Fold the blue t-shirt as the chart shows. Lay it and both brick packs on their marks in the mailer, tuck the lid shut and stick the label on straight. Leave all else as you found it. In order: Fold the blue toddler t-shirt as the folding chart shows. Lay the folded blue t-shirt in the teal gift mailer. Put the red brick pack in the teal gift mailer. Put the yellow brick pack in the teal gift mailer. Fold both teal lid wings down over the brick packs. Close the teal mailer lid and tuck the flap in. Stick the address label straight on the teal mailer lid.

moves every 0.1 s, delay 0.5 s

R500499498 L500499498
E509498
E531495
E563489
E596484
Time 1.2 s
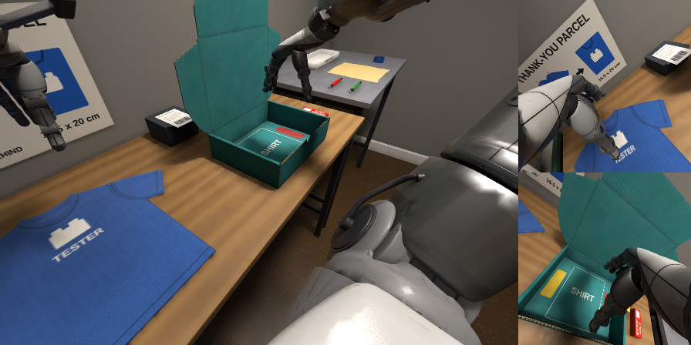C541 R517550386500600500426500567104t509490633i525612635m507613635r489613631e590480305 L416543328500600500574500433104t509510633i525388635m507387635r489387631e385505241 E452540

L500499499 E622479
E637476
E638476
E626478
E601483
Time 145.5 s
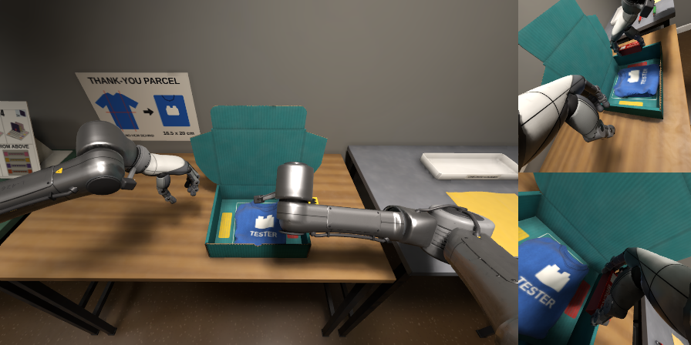C542 R525631357521598501499500600090t510498634i525598637m507610635r489609632e600598309 L447612351500600500423500436037t514476634i525422635m507422635r488422632e359571280 E500542

R501514498t496511501
R501514499t496511501
R501514499t496511501r500497500
R501514499t496511501
R501514499t495511501
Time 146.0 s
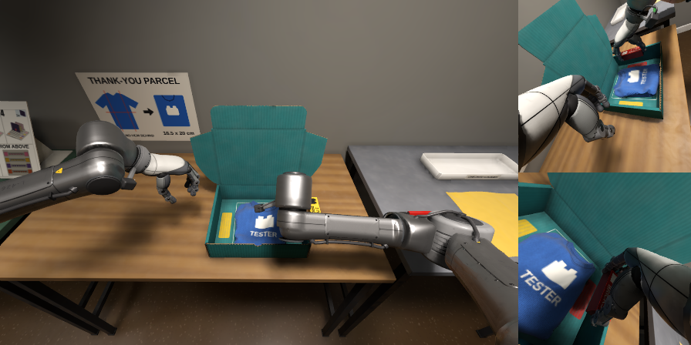C542 R524638357521598501494500600090t510497634i525598637m507609635r489608631e600600307 L447612351500600500423500436037t514476634i525422635m507422635r488422632e359570280 E500542

R501514499t495511501r500496501
R500512499t495511501
R499510498t495511501
R500508499t500512501i499499500m500494500r500499500
R500505499t500512501
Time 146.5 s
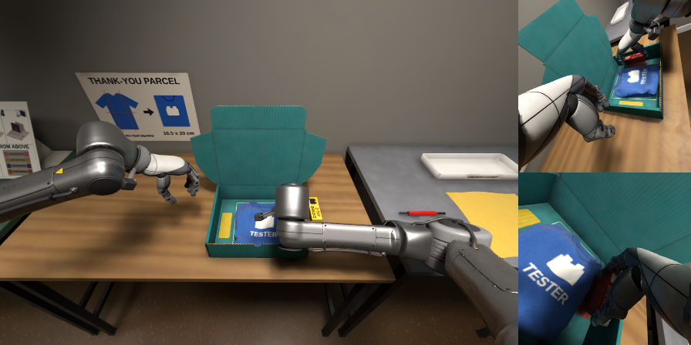C542 R524647357521598501494500600090t510498634i525598637m507609635r489608631e600604305 L447612351500600500423500436037t514476634i525422635m507422635r488422632e359571280 E500542

R500502499t500512501
Rt500511501
Rt500511501
Rt500511501
Rt500510501
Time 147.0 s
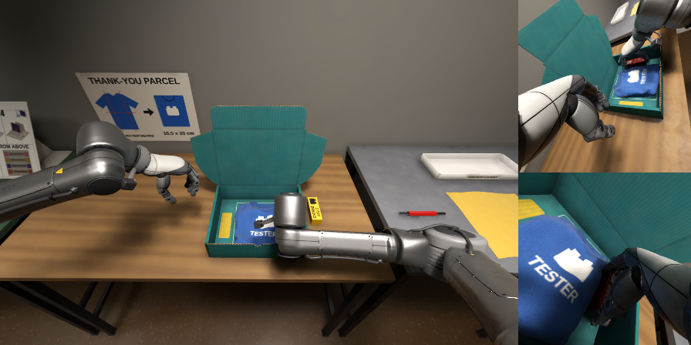C542 R524653357521598501494500600089t510498634i525598637m507610635r489609631e600607303 L447612351500600500423500436037t514476634i525422635m507422635r488422632e359571280 E500542

Rt500507501i500502500m500494501
Rt499500500i500507499m500496500r500498500
Rt499494500i500511499m500499501r500501500
Rt499494500i500511499
Rt499496499i500507499
Rt500497499i500503499m500501500r500502500
Rm500502500
Rt500497499i500505498m500504499r500504500
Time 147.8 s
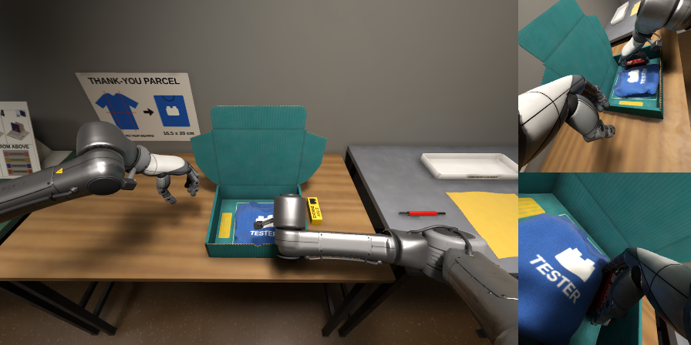C542 R524653357521598501494500600093t510497634i525602636m506610635r488609631e600607303 L447612351500600500423500436037t514476634i525422635m507422635r488422632e359571280 E500542

hold
Rm500503499r500503499
Rt500497498i501508496m500503498r500503498
hold
Rt500498499
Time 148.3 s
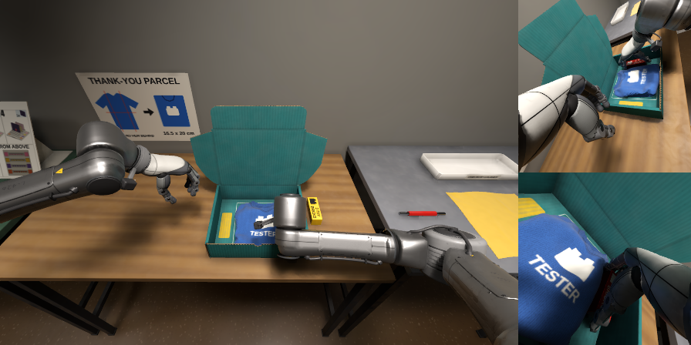C542 R524653357521598501494500600103t509490633i525608636m506611636r488612631e600607303 L447612351500600500423500436037t514476634i525422635m507422635r488422632e359571280 E500542

hold
hold
R501496499
R500492499m500501500e501495504
R500487499r500501500e501492506
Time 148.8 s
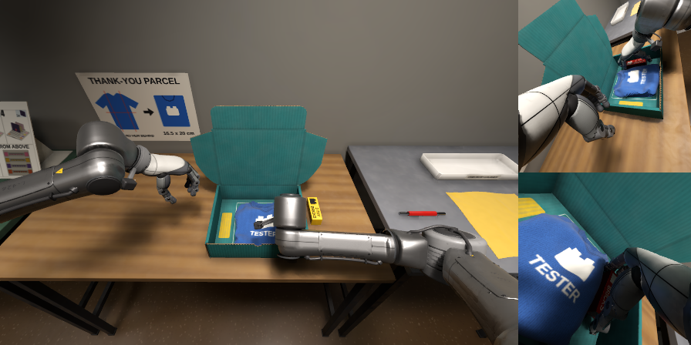C542 R524653357521598501494500600104t508486631i525612635m506616633r488617629e600607303 L447612351500600500423500436037t514476634i525422635m507422635r488422632e359571280 E500542

R500484499
R501479499500499500500t500499499i500505497m500501499r500501499
R501476499i500504498m500499500r500499500
R502474499t500498499i500506497m500501499r500501499
R502473498t500499500i500508497
R503475498t500499499i500509495m500502499e502488507
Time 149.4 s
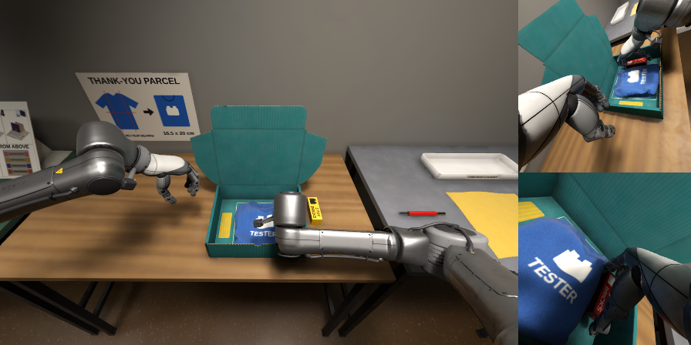C542 R524649357521598501494500600104t508486631i525612635m506617633r488618629e600604305 L447612351500600500423500436037t514476634i525422635m507422635r488422632e359571280 E500542

R504478499i500507497e503489506
R505484499i500503498e503492504
R506489499500501500500t500499500i501504498e504494502
R510492498500501501500t500499500r500501499
R514493499500501502500
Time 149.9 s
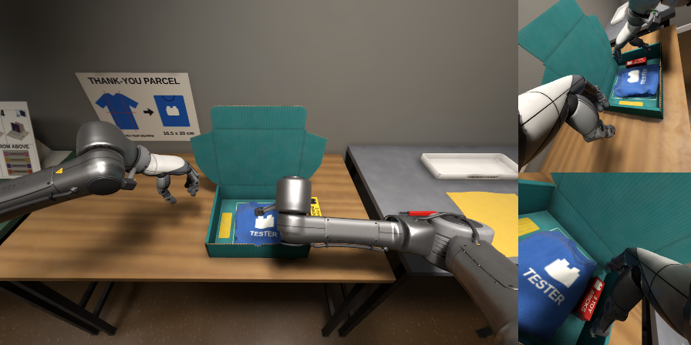C542 R524636356521598502493500600104t508484630i525617633m506618632r488619628e601599308 L447612351500600500423500436037t514476634i525422635m507422635r488422632e359571280 E500542

R519495499501501503500
R522495499501501503500
R526496499501502504500
R527497499501503505500
R527498499501502504500i500501498m500501499
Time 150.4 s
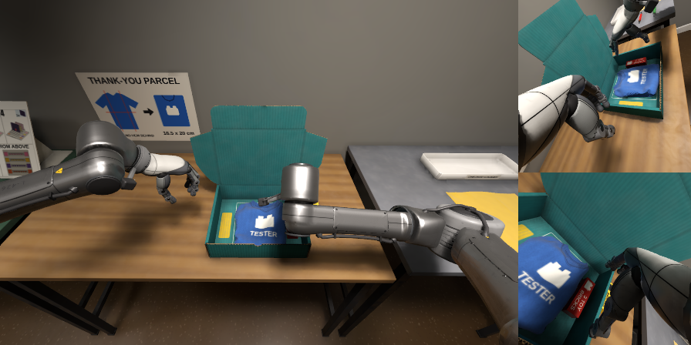C542 R528629356520598502494500600104t508483629i525618633m506619632r488620627e605596308 L447612351500600500423500436037t514476634i525422635m507422635r488422632e359571280 E500542

R525498499501502503500i500501498e523494483
R520499500501502503500i500502498m500501500e518493487
R514499500501501502500i500503497
R507499499i500504497
hold
